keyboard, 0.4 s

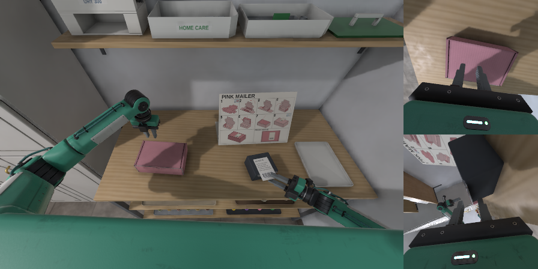R 330 698 283, -80 18 57, 4 97 -24, 32. L -245 595 458, 0 100 0, 100 0 -7, 26. Base. Head 2 52. Camera 779, 0 79 61, 100 0 0

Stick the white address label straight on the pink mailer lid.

R> x32
